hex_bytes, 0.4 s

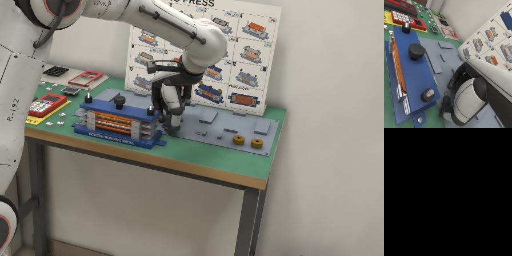R -24 522 1095, 0 100 -1, -41 1 91, 11, tips 24 44 154, 25 90 156, 9 62 106, -14 57 94, -30 55 84. Base. Camera 523, 4 43 90, 100 -9 0

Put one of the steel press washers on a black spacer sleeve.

80C802836800800800EBE800800800800800800800800800800800800800800800800800800
